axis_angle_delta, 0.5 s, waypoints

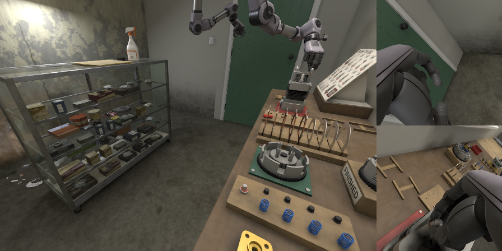R 445 -370 1031, 1 0 -100, -48 -88 -1, 6, tips 15 36 123, 21 57 125, 5 56 125, -12 43 56, -28 40 51. L 430 315 1196, 0 0 -100, -100 0 0, 13, tips 15 -27 109, 23 -66 110, 5 -43 74, -11 -40 66, -27 -37 59. Base. Camera -475 -995 1143, 29 84 -46, 94 -33 1

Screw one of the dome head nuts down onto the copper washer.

right position: 0.0 0.1 0.0; rotation: -0.01 0.02 -1.00 21.5; gripper: 0.0; thumb: 0.2 1.8 -0.7; index: -0.1 -1.0 -0.5; middle: 0.0 -0.9 -0.5; ring: 0.0 0.0 0.0; little: 0.0 -0.1 0.1
left position: 0.0 0.1 0.0; gripper: 1.3; thumb: 0.0 0.0 -0.1; index: 0.0 0.0 0.0; middle: 0.0 0.0 0.0; ring: 0.0 0.0 0.0; little: 0.0 0.0 0.0
base: 0.0 0.0 0.0
